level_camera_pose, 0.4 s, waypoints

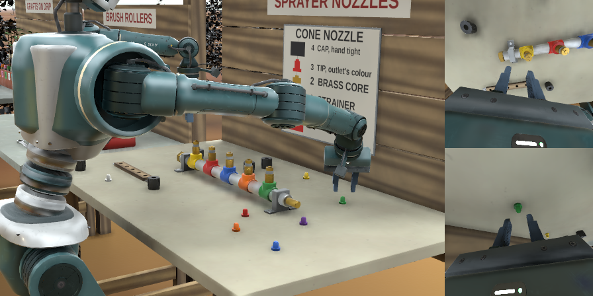R 316 452 1624, 6 86 50, -99 0 12, 33. L -99 328 1949, 1 100 0, 14 0 -99, 33. Base. Camera 499, 0 21 98, 100 0 0
R579613656506586550401500512033 L475582737501600500514500401033 B500500500

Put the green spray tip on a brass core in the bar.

R578618656506586550401500512033
